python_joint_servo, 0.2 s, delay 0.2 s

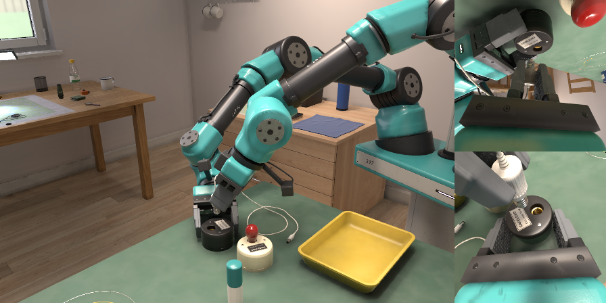R joints -5 69 59 69 45 64, 815 26 27, 34 87 -36, 93 -37 0, 69. L joints -16 55 78 -18 26 -22, 808 44 101, 40 -29 -87, 72 68 11, 18. Camera 1104 666 474, -42 -83 -36, -89 46 -3
right.servo_j([-0.084, 1.201, 1.022, 1.198, 0.791, 1.112])
right.gripper.move(0.069)
left.servo_j([-0.274, 0.956, 1.354, -0.312, 0.458, -0.384])
left.gripper.move(0.018)

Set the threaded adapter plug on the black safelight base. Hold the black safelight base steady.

right.servo_j([-0.084, 1.202, 1.021, 1.199, 0.790, 1.110])
right.gripper.move(0.056)
left.servo_j([-0.252, 1.006, 1.240, -0.164, 0.493, -0.396])
left.gripper.move(0.009)
